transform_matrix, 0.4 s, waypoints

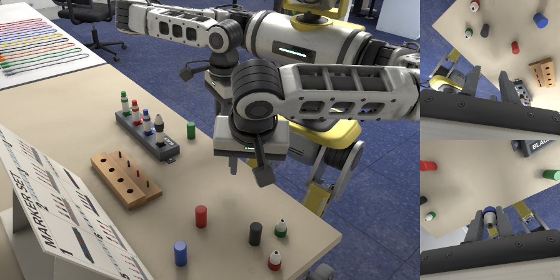R 300 -62 157, 0 0 -100, -43 -90 -1, 24. L 453 123 209, -31 -22 -92, 58 -82 0, 35. Base. Camera 854 387 601, -62 -54 -57, -66 75 1
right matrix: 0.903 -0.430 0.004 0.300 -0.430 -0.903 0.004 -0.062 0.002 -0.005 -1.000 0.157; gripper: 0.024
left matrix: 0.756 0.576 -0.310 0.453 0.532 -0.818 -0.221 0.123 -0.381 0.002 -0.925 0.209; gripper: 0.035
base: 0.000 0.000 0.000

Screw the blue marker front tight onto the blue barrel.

right matrix: 0.982 -0.190 0.003 0.322 -0.190 -0.982 0.000 -0.208 0.003 -0.001 -1.000 0.165; gripper: 0.014
left matrix: 0.757 0.576 -0.310 0.453 0.532 -0.818 -0.220 0.123 -0.380 0.001 -0.925 0.209
